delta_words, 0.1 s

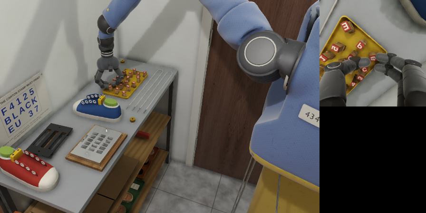R -247 819 1256, -1 100 -1, -97 -1 -26, 10, tips 0 -17 159, 15 16 160, -15 15 159. Base. Camera 1670, 1 60 80, 100 -2 0

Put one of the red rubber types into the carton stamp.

R right 0 close 10t500505496i500495497m500497498 B500500500
